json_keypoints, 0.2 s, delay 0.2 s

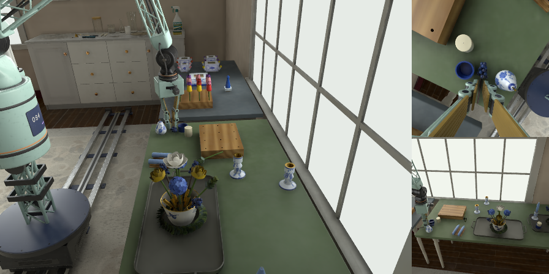R 737 69 30, -3 7 -100, -94 -34 0, 14. Base. Camera 849 -1296 689, 4 88 -48, 100 -6 -3
{"arm": {"points": [740.5, 60.6, 149.6, 753.3, 74.8, 29.9, 721.4, 63.2, 30.0]}, "base": [0.0, 0.0, 0.000]}

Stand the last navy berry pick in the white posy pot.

{"arm": {"points": [740.3, 60.8, 149.5, 747.0, 72.6, 29.9, 728.1, 65.8, 29.8]}, "base": [0.0, -0.2, 0.000]}
